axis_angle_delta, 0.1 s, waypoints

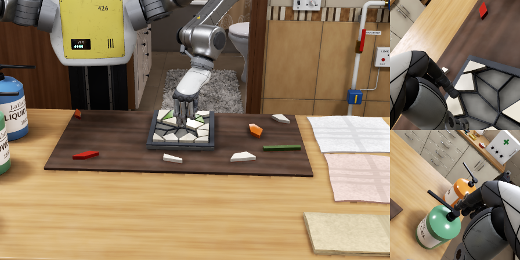R 614 -238 322, 0 0 -100, 100 0 0, 104, tips 9 -10 133, 25 112 135, 7 113 135, -11 113 131. L 667 269 75, -8 6 -100, -76 64 10, 21, tips 14 -25 134, 16 -77 135, 7 -47 80, -11 -43 71. Base. Camera 2103 89 733, -89 13 -43, 13 99 1

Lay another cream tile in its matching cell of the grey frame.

right position: 0.0 0.0 0.0; rotation: 0.97 -0.15 0.17 0.1
left position: 5.2 -3.0 -0.2; rotation: -0.17 -0.63 0.75 1.1; gripper: 1.6; thumb: 0.0 -0.4 0.0; index: 0.0 0.5 0.0; middle: 0.0 0.0 0.0; ring: 0.0 0.0 0.0
base: -0.1 0.0 0.0
